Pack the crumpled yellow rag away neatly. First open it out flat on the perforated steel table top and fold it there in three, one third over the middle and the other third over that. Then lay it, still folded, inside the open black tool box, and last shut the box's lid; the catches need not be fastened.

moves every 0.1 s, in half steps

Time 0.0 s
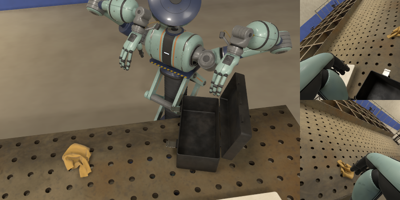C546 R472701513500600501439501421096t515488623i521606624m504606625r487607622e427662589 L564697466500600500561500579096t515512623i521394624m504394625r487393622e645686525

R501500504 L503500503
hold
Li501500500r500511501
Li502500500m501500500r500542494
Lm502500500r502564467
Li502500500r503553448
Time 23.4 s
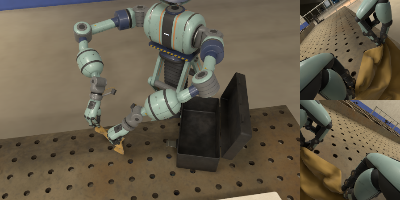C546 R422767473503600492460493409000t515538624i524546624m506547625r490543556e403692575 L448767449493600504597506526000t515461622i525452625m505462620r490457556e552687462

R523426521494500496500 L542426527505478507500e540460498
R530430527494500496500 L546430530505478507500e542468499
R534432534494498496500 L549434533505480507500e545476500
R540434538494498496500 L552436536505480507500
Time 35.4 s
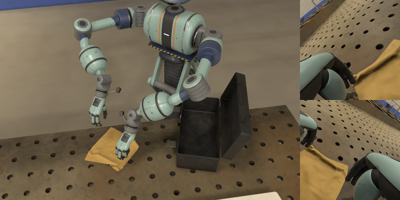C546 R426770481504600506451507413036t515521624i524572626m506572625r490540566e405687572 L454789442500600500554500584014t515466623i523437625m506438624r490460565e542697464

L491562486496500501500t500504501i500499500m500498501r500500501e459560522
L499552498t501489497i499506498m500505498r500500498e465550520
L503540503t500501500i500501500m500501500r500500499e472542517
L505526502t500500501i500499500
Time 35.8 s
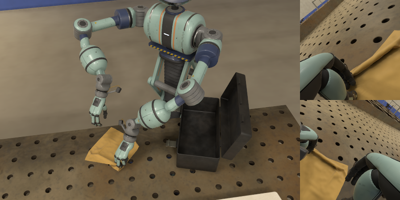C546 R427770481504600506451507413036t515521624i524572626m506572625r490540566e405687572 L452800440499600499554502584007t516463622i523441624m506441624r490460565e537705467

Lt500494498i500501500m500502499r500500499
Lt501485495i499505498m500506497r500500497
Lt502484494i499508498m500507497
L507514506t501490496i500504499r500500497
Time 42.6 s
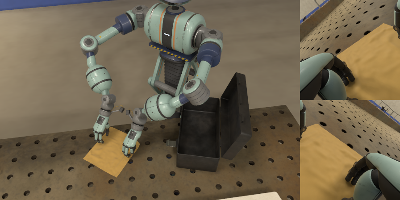C546 R425801477500600499449499414035t514522624i524572626m506572625r490540566e410709566 L461799457499600499551501586036t514479624i524429625m506428625r490460567e542703465

hold
Rt501504500i500494500m500495500 Li500505500m500505500
Rt501504500m500495500 Lt501495500i500505500m500505500
Ri500496500m500495500 Li500505500m500505500
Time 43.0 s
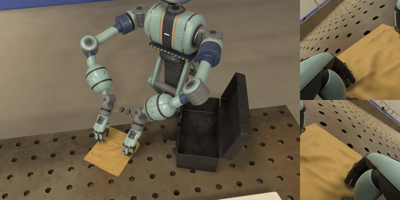C546 R425801478500600499449499414025t514526624i524565625m506566625r490540566e410709566 L461799457499600499551501586028t514478624i524434625m506434625r490460567e542703465

Rt501503500i500495500m500495500 Lt501495500i500505500m500505500
Rt500503500i500495500m500495500 Lt501494500i500505500m500505500
Rt500503500i500495500m500495500 Li500505500m500505500
Rt500503500i500495500m500495500 Lt501493500i500505500m500505500
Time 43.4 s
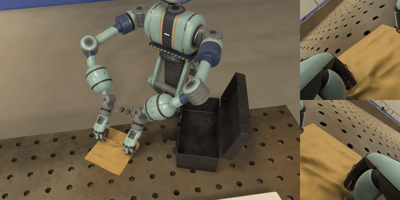C546 R425801478500600499449499414016t515528624i524559625m506560625r490540566e410709566 L461799457499600499551501586021t514477625i524441625m506441625r490460567e542703465

Rt500504500i500495500m500495500 Lt501492500i500505500m500505500
Ri500495500m500495500 Li500505500m500505500
Rt500504501i500494500m500495500 Lt501490499i500506500m500505500
Rt500503501i500495500m500495500 Lt502489499i500506500m500505500
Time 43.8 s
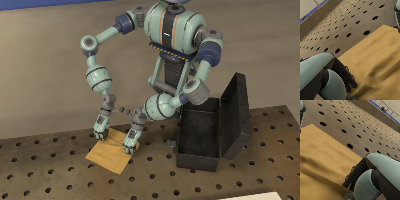C546 R425801477499600498449498414006t515532624i524553626m506554625r490540566e410710566 L461799457499600500551501586014t513475625i524447626m506447625r490460567e542703465

Rt500504500i500494499m500495500 Li500506499m500505500
Rt501506500m500495500 Lt501491500i500505499m500505500
Rt501506500m500495500 Lt501491499m500504500
Rt501505500m500497500 Lt501491499
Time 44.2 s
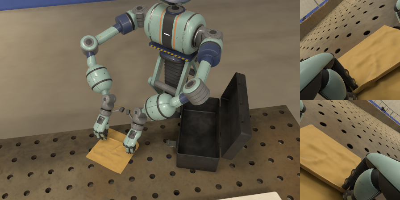C546 R425801478499600498449498414000t514535625i524548625m507549626r490540566e410709566 L461799457499600500551501586002t514469625i524452625m506452626r490460567e542703465

Rt501509498i499496499m499495498 Lt501490499
Rt502521492i496490496m498489494r500500497 Lt501495499
Rt504532485i494486493m498484490 Lt502484495i498505498m499506496r500500498
Rt504534484i494486493m497483490r500500497 L506518498t504473489i496510496m498512493r500500497
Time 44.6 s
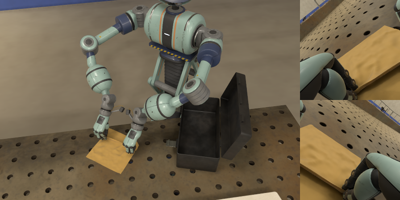C546 R425801477499600498449498414000t515536625i524546624m508548626r490540564e410709566 L461799457499600499551501586000t514466625i524454624m506453626r490460566e542703465

R501506502r500500497 L506514498t505465484i495513493m498515490
R497494499497500503500i494489494 L502500495494500502500r500500497
R496478495493500505500r500500497 L499484492491500504500r500500497
R497464493491500505500r500501497 L497468493490500506500i495514493
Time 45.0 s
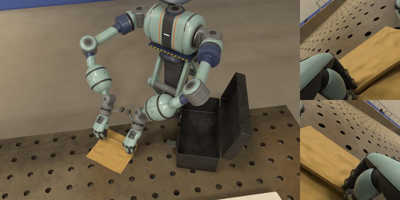C546 R425799476498600496449496414000t514537625i524546624m507548626r490540561e409709567 L461798456498600496551504586000t513464625i522454624m506453625r490460562e543703464

R499458496490500506500i494487494e503488492 L498458494490500506500r500500497
R499460498490500506500r500501497 L499458496490500506500
R499462496490502506500 L497460497490500506500r500499497
R501482497r500501498 L499478498i494512494r500499497
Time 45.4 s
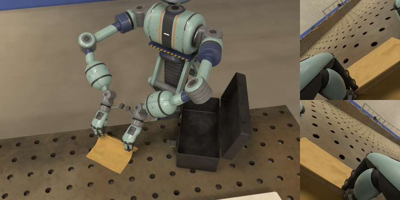C546 R424792475494599489449488415000t514537625i524546624m507548626r490541558e408705568 L459791454493599490551512585000t513464625i524455624m506453625r490460560e545699464

R500494500
Rr500501499 Li494512494r500499498
Rr500501499
Lr500499499
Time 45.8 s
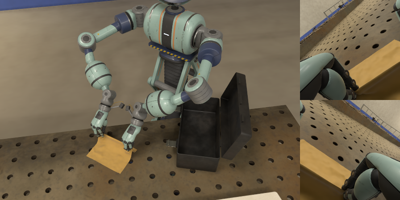C546 R423790474493599488449486415000t514537625i524546624m507548626r490543556e408705569 L459789454493599488551514585000t513464625i524455624m506453625r490458556e545699463

Lr499498499
R500496500499500503500 L502498499498500501500
R492486484495502508500 L491488482494504507500e493504503
R483476468491506514500 L483476466491506514500e498502501
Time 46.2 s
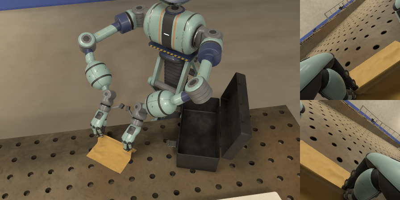C546 R422789472490599486449483416000t514537625i524546624m507548626r490543556e408705568 L458788452490599486551517584000t513464625i524455624m506453625r489456555e545699463

R478470459489508517500 L479470457489508517500
R475470458489508517500 L478470455487508518500
R477470457488508520500 L477470457487508518500
R479476463490508519500 L481476462489508517500
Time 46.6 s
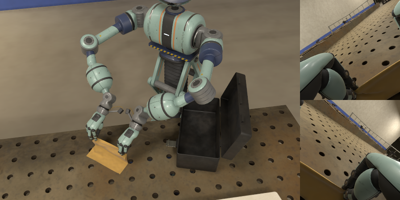C546 R417783462477595479447470421000t514537625i524545624m507548626r490543556e413705562 L452782442477595479553530579000t513464625i524455624m506453625r489456555e549699462

R488492479492506514500 L490492478492506514500
R499508498495504508500 L500510496495504510500e495526504
R511524517498504505500 L510524515498504507500e493528505
R518532531500504504500 L520530529
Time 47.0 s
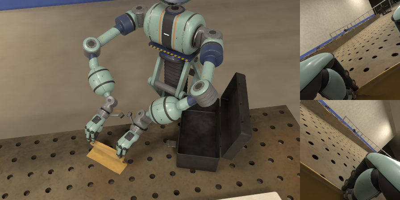C546 R415784460469592477447463424000t514537625i524545624m507548626r490543556e415708559 L451783439468592477553537576000t513464625i524455624m506453625r489456555e551703462

R524534540e510524494 L526534539
R527532543e508506493 L528532545500502500500
R528528545e511496485 L527530548
R528528545502502499500e513494484 L528530545502500499500
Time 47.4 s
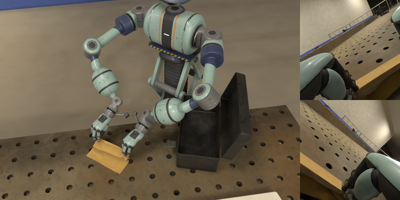C546 R420792468468592477446462425000t514537625i524545624m507548626r490543556e415708559 L456790448468592477554537575000t513464625i524455624m506453625r489456555e553708462

R525522544507500495500e506496493 L527524543507498495500
R525520544510496488500 L525520544508496488500
R523516543514492480500 L521514543512492480500
R519514538516488475500 L517510539516490475500
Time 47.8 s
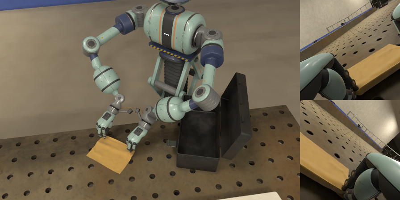C546 R426796477476595482446472421000t514537625i524546624m507548626r490543556e413706561 L461795457476595483554528579000t513464625i524455624m506453625r489456555e553709463

R514510531517486472500 L514508531517488472500e454482509
R509508524515488473500m497485490 L509508524515488473500m498515491e450480510
R508504514509492484500t503522490i498496497m499493494r500499502 L506504515508492482500t504478491i498503498m499506495r501501503
R503500507504498494500t501502497i500512501m500510498r500497506 L505500507503498492500t502498498i500488502m500489500r501501505
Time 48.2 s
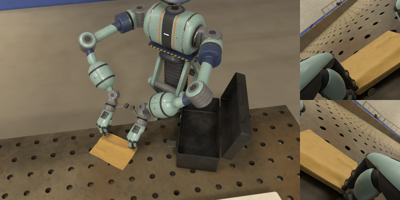C546 R428799483494599491449490415000t515538625i524546624m507549626r490543556e409703566 L464797462495599491551510585000t513463624i524455624m506452625r489457556e546705464

R503496503t500486500i500522502m500524502r500499507 Lt502513500i500478502m500476502r501503509
R503498503500500500500t500483501i499522501m500520500r500500507 Lt502517501i499477501m501479501r500501506
Rt500483502i499517500m499515500r500499506 Lm501485499r500501505
Rt500493500i500507499m499504498 Lt500507500m500496498r500501503
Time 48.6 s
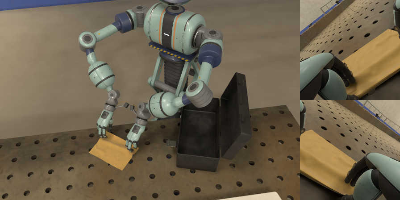C546 R429798483495600492449490415031t515524625i523569626m507570626r490541564e409703567 L464797462495600492551509585031t515476625i523432626m506430626r490459564e546705464

Ri500502500m499501500r500499502 Lt500501500
hold
hold
hold
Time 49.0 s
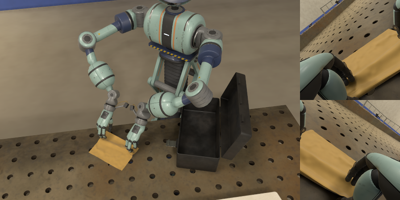C546 R429799483495600492449490415034t515522624i524571626m506571626r490540566e409703566 L464797462495600492551509585033t515477625i523429626m506429625r490460566e546705464

hold
hold
hold
hold
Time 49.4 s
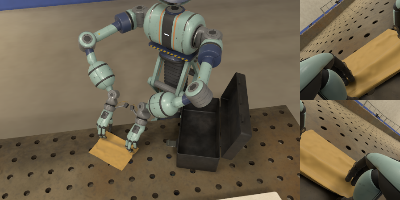C546 R429799483495600492449490415034t515522624i524571626m506571626r490540566e409703567 L464797462495600492551509585033t515477625i523429626m506429625r490460566e546705464

hold
L501498504
hold
R501496504
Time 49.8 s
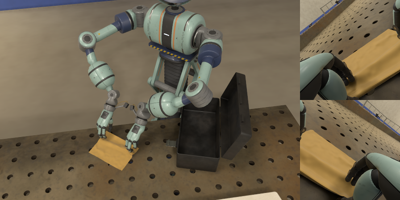C546 R429799483495600491449490415034t515522624i524571626m506571626r490540566e409703567 L464797462495600492551509585033t515477625i523429626m506429625r490460566e546705464

R501488504 L503488503
R501474502 L503474501
R501456502 L500456500
R499442498502500499500t500499500i500501500m500501500 L499442496502500499500t500501500i500498500m500499501e501470497
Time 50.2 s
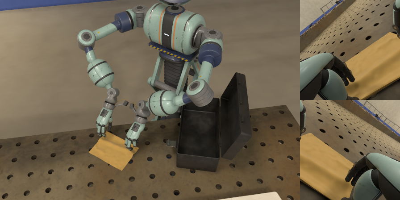C546 R428793482495600491449490415034t515522624i524571626m506571626r490540566e408699567 L464792462495600492551510585033t515477625i523429626m506429625r490460566e547702463

R493440488506500498500 L493440488506500498500e497464499
R484444476510500494500 L486450473510498494500e492466501
R476450464514500492500e514480482 L479460461514498491500e482474505
R473458459515500490500e513504484 L475466456516500492500e477482507
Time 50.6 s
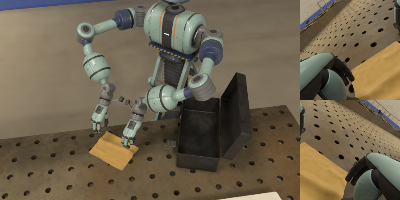C546 R426783478498600497449496414036t515522624i524572626m506572626r490540566e409690566 L462782458499600497551503586035t515478625i523428626m506428626r490460566e547693463

R484474474e520498473 L485478472
R497490493504500499500e517502476
R503496503e509512486 L503498503
Re506516489 L503498503500500500500
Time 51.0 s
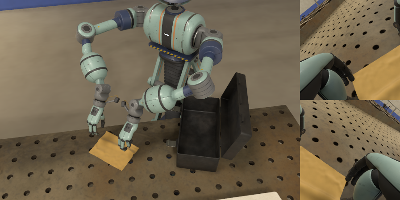C546 R423778473502600503449504414036t515522624i524572626m506572626r490540566e410688564 L459778452501600503551497586036t515478625i523427626m506428626r490460566e547691463

hold
hold
R519518521502496499500 L516514524501506497500
R538534537504490499500 L529526542503514497500
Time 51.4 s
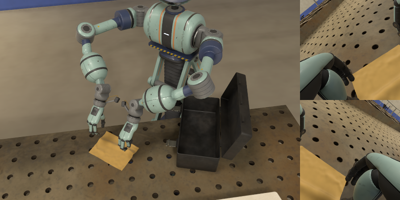C546 R424780475502600504450504414036t515522624i524572626m506572626r490540566e410689565 L460780454502600504553496585036t515478625i523427626m506428626r490460566e547691463

R547540544504488499500 L535534551503516497500
R546540542503490497500 L534534549503516497500
R541542540504490499500 L531538546504514499500
R532544533504492499500 L525540538504512499500e496526501
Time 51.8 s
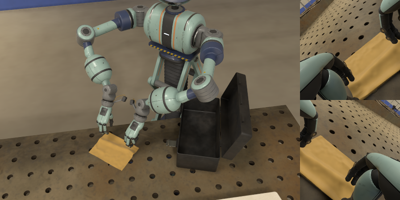C546 R433789483503600506457507410036t515522624i524572626m506572626r490540566e409694566 L466788464504600506562493578036t515478625i523427626m506428626r490460566e551696462

R521548522504496499500 L516544524e481526505
R511548511e516536481 L506546510e479534506
R504540505e517530478 L504538505
R501524502 L503526503500500500500
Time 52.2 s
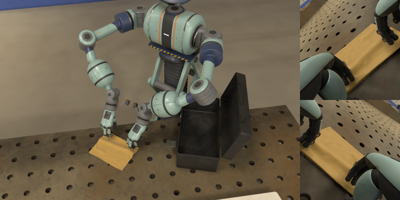C546 R436798485503600508459509409036t515522624i524572626m506572626r490540566e410699565 L468797467505600507564492576036t515478625i523427626m506428626r490460566e550701462

R502518506 L505518502
hold
Lm500498500
Ri500501500 Li501500500
